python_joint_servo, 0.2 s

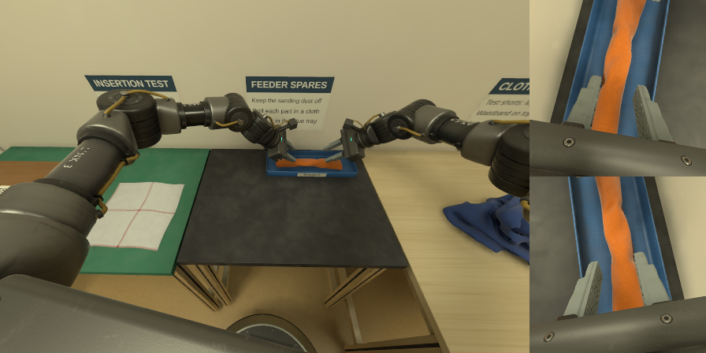R joints 92 19 -114 57 -31 36 39, 715 -98 88, 14 66 -74, 92 19 34, 37. L joints 88 21 -100 79 -37 -3 62, 689 31 89, 39 -55 -74, -92 -19 -35, 37. Torso joints 679. Camera 128 16 573, 66 14 -74, 21 -98 0
right.servo_j([1.606, 0.339, -1.983, 0.995, -0.539, 0.621, 0.677])
right.gripper.move(0.037)
left.servo_j([1.531, 0.369, -1.744, 1.385, -0.638, -0.048, 1.082])
left.gripper.move(0.037)
torso.move(0.679)

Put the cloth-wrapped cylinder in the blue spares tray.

right.servo_j([1.712, 0.450, -2.000, 1.162, -0.558, 0.619, 0.721])
left.servo_j([1.606, 0.465, -1.703, 1.569, -0.722, -0.076, 1.167])
torso.move(0.680)
